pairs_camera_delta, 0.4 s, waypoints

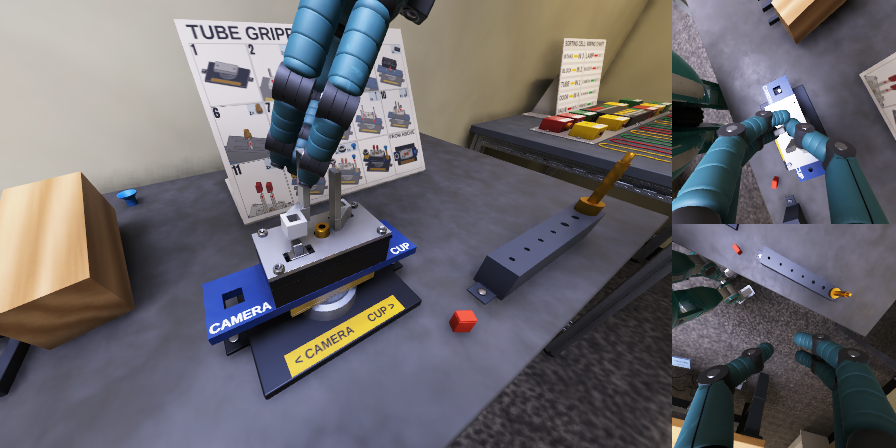R 329 -115 82, 1 79 61, 53 -52 67, 22, tips 0 -20 145, 12 19 146, -12 20 147. L -27 -49 165, -40 83 38, -5 -44 90, 0, tips 0 9 146, 12 -1 144, -12 -12 146. Base. Head 0 38. Camera 234, 0 -79 -61

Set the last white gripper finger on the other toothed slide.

R: position x=+0 y=+0 z=+0 rotation rx=-0.1 ry=+0.0 rz=+0.0 thumb thumb_x=+0 thumb_y=+1 thumb_z=+0 index index_x=+0 index_y=+0 index_z=+0 middle middle_x=+0 middle_y=+0 middle_z=+0 | L: position x=-1 y=+3 z=+0 rotation rx=-0.6 ry=+1.2 rz=-1.6 thumb thumb_x=+0 thumb_y=-9 thumb_z=-4 index index_x=+0 index_y=+1 index_z=+0 middle middle_x=+0 middle_y=+13 middle_z=-5 | base forward=+0 left=+0 turn_left=+0.0
